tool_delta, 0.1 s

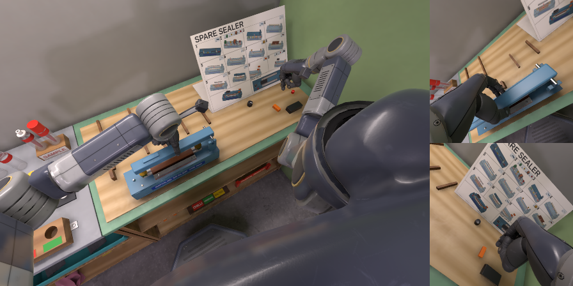R 265 549 561, 0 100 0, -62 0 79, 0, tips 21 44 80, 18 48 124, 6 44 75, -10 40 66, -22 38 59. L -125 538 292, 12 96 -23, 48 -26 -83, 28, tips 16 -26 124, 23 -69 126, 6 -69 125, -10 -43 56, -22 -41 51. Base. Head -30 60. Camera 683, 0 87 50, 100 0 0

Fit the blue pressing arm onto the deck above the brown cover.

R500500500t500501500i500500500m500500500r500500500l501500500 L500498508506500502485t501478493i499512497m500511496r500500500l500500500 B500500500
